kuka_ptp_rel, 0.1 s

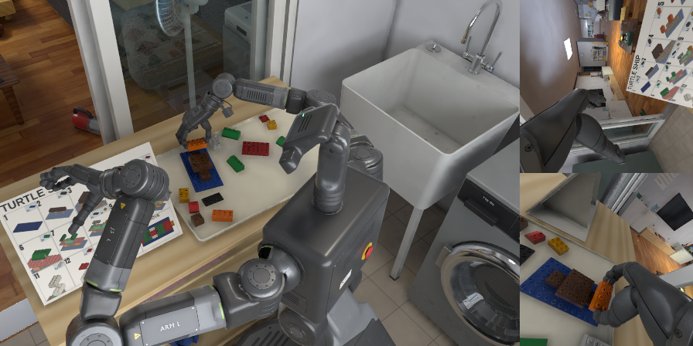R joints 81 40 -73 69 98 -63 -34, 605 -205 88, -1 0 -100, 54 84 0, 59, tips 15 11 124, 23 85 126, 6 85 125, -10 42 56, -22 41 51. L joints 98 63 -45 126 52 -110 1, 426 371 411, 37 69 -63, -92 36 -15, 96, tips 15 12 123, 21 -106 124, 4 -106 125, -13 -107 122, -28 -104 102. Torso joints 275. Base. Camera -268 670 1201, 40 -57 -72, -80 -60 4

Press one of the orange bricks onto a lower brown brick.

R: PTP_REL {A1 -0.10, A2 -0.13, A3 -0.03, A4 -0.02, A5 -0.10, A6 0.13, A7 0.07}
R: GRIP(43.7)
